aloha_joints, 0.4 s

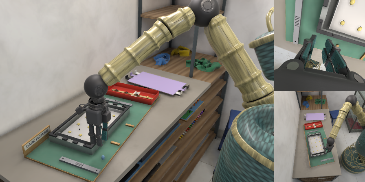R joints 141 4 47 103 -37 -56 48, 642 121 95, 1 0 -100, 22 -98 0, 29. Torso joints 434. Camera 29 712 741, 52 -72 -46, -80 -59 1
[2.458, 0.069, 0.817, 1.797, -0.646, -0.975, 0.845, 0.26, 0.434]

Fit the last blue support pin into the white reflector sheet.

[2.452, 0.038, 0.817, 1.816, -0.642, -0.934, 0.871, 0.26, 0.434]
